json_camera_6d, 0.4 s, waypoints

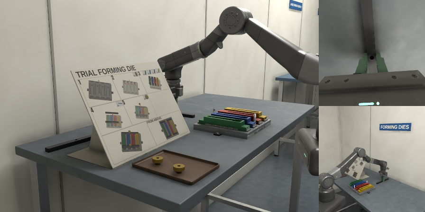R 63 25 1535, 0 98 21, 57 -17 81, 20. Base. Camera 358, 0 -98 -21
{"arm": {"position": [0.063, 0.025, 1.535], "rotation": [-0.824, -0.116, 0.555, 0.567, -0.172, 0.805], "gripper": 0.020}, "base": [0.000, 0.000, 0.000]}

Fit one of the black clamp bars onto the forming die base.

{"arm": {"position": [0.102, -0.025, 1.482], "rotation": [-0.975, -0.043, 0.220, 0.224, -0.200, 0.954], "gripper": 0.000}, "base": [0.000, 0.000, 0.000]}
